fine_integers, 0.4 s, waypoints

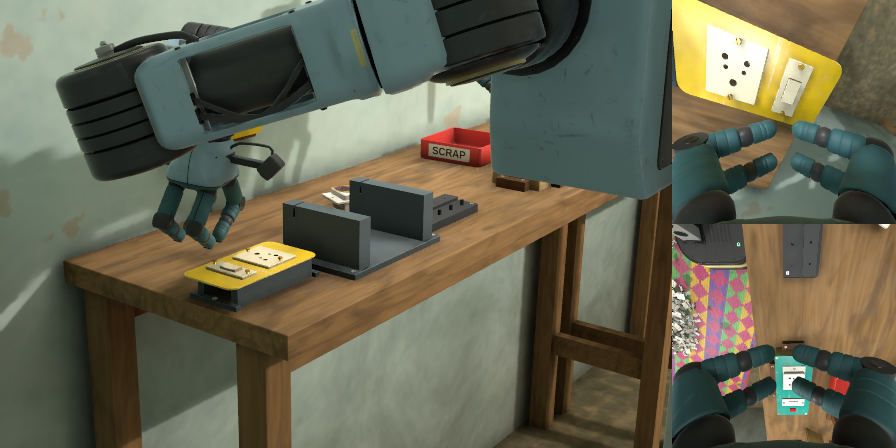R 395 -431 144, 0 0 -100, 100 0 0, 14, tips 19 -15 109, 19 15 109, -19 15 109, -19 -15 110. L 489 130 52, 10 5 -99, -34 94 2, 12, tips 19 14 109, 19 -14 109, -19 -14 109, -19 14 109. Base. Camera -313 898 434, 59 -75 -31, -79 -62 0
39501,-43115,14356,22180,22211,-25,1375,1858,-1501,10927,1857,1494,10928,-1857,1515,10923,-1857,-1544,10954,48872,12950,5194,-5228,29849,545,1244,1857,1444,10906,1857,-1420,10887,-1857,-1422,10884,-1857,1446,10909,0,0,0

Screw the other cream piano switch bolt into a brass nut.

39516,-43130,14343,22169,22202,-11,1342,1858,-1505,10922,1857,1503,10919,-1857,1561,10937,-1857,-1536,10963,48800,12866,3350,-5219,29857,683,1279,1857,1481,10873,1857,-1428,10863,-1857,-1430,10860,-1857,1477,10939,0,-3,-1
